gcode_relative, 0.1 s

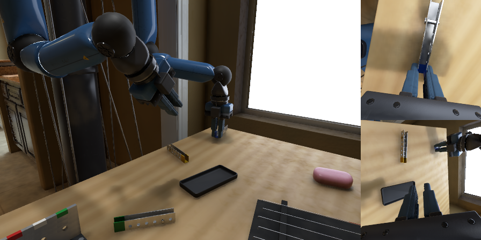R 425 -27 203, 0 70 -71, 0 71 70, 15. L 367 297 27, -2 -1 -100, 98 19 -2, 15. Base. Camera 785 -437 332, -61 74 -29, 77 64 0

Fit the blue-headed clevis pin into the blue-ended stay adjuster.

T2 G91 G1 X1.7 Y-2.6 Z15.4 A-0.2 B2.2 C1.0 S0.0
